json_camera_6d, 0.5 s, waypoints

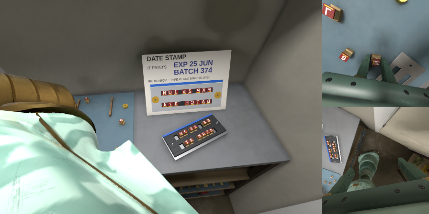R 453 66 121, 1 62 78, 69 56 -45, 110. L -438 124 718, 0 64 77, -87 38 -32, 27. Base. Head 46 51. Camera 669, 0 -63 -77
{"right": {"position": [0.453, 0.066, 0.121], "rotation": [0.719, -0.549, 0.426, 0.695, 0.557, -0.455], "gripper": 0.110}, "left": {"position": [-0.438, 0.124, 0.718], "rotation": [0.493, 0.669, -0.556, -0.870, 0.376, -0.320], "gripper": 0.027}, "base": [0.000, 0.000, 0.000], "head": [0.802, 0.885]}

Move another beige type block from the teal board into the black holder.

{"right": {"position": [0.453, 0.066, 0.121], "rotation": [0.719, -0.549, 0.426, 0.695, 0.557, -0.455], "gripper": 0.110}, "left": {"position": [-0.437, 0.124, 0.718], "rotation": [0.501, 0.667, -0.551, -0.866, 0.382, -0.324], "gripper": 0.000}, "base": [0.000, 0.000, -0.001], "head": [0.802, 0.885]}
